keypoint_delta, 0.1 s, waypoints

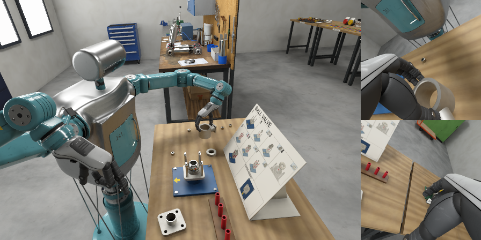R -200 381 364, 0 100 0, 95 0 -30, 72, tips 15 -12 123, 15 105 124, 6 43 74. L 97 627 994, 0 100 1, 86 -1 51, 61, tips 15 -8 125, 21 -84 125, 5 -84 126. Base. Camera 740, -3 51 86, 100 5 0

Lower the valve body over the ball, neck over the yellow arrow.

R499499500496501502504501499t500500500i500500501m500500500 L495483484480499501520499496t501469495i499522497m501512498 B500501500
